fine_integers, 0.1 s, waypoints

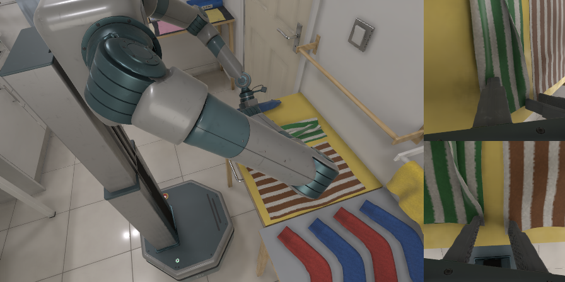R 385 -46 782, 0 0 -100, -22 -98 0, 50. L 477 77 778, -1 -67 -74, -1 -74 67, 0. Base. Camera 132 -585 1641, 12 63 -77, 95 -30 -9
38479,-4579,78208,31210,-3445,-3,5020,47651,7724,77770,24041,-200,-41,0,0,0,0

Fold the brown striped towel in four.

38475,-4634,78169,31219,-3360,1,5020,47642,7808,77578,24047,-168,54,0,1,24,1
